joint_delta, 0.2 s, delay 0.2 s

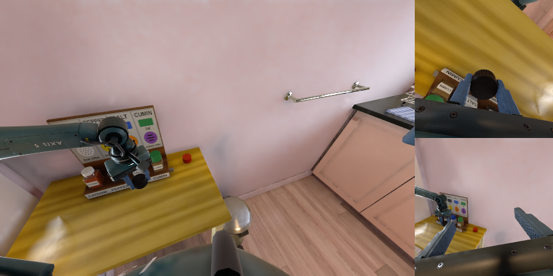R joints 29 39 48 142 -73 91 -7, 300 -256 1368, 67 74 -7, 72 -63 28, 110. L joints 100 66 -109 123 -92 79 -76, 374 266 1035, 0 -1 -100, -74 68 -1, 43. Torso joints 504. Base. Camera 115 8 1445, 78 8 -62, 10 -100 0

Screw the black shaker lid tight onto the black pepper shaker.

R500501499500500500500500 L523570532371539557432490 B500500500
